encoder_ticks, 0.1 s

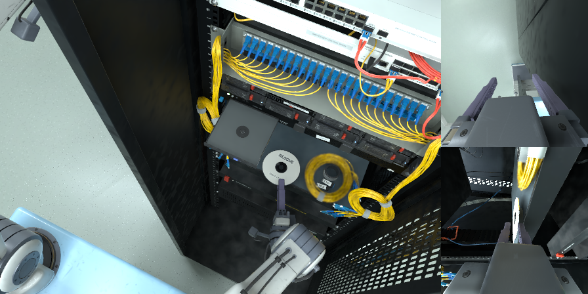R joints 21 114 71 137 89 -94, 777 -197 24, 92 38 -9, -8 -3 -100, 18. L joints 0 5 84 0 91 0, 636 185 629, 0 0 -100, 0 -100 0, 80. Torso joints 917. Camera 348 -198 1219, 35 17 -92, 44 -90 0
2286,3348,2857,3606,3060,983,18,2048,2107,2999,2048,3086,2048,80,917

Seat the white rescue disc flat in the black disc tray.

2280,3348,2854,3613,3056,986,18,2048,2107,2999,2048,3086,2048,80,917
